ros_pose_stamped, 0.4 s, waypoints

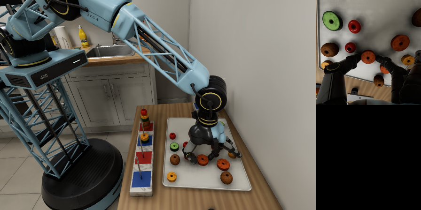R 905 -92 27, 0 0 -100, 85 53 0, 40, tips 0 -33 176, 30 124 157, 0 30 178, -30 124 157. Camera 922 -511 546, -33 76 -56, 93 35 -7
pose: {position: {x: 0.9050, y: -0.0924, z: 0.0275}, orientation: {x: -0.483, y: -0.876, z: 0.000, w: 0.002}}
gripper: {position: 0.0402}
thumb: {thumb_x: 0.0000, thumb_y: -0.0333, thumb_z: 0.1760}
index: {index_x: 0.0303, index_y: 0.1245, index_z: 0.1567}
middle: {middle_x: 0.0000, middle_y: 0.0302, middle_z: 0.1780}
ring: {ring_x: -0.0303, ring_y: 0.1244, ring_z: 0.1572}

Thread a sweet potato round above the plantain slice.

pose: {position: {x: 0.9027, y: -0.0924, z: 0.0384}, orientation: {x: -0.485, y: -0.875, z: 0.000, w: 0.003}}
gripper: {position: 0.0227}
thumb: {thumb_x: 0.0000, thumb_y: -0.0259, thumb_z: 0.1739}
index: {index_x: 0.0303, index_y: 0.1155, index_z: 0.1641}
middle: {middle_x: 0.0000, middle_y: 0.0181, middle_z: 0.1748}
ring: {ring_x: -0.0303, ring_y: 0.1158, ring_z: 0.1642}
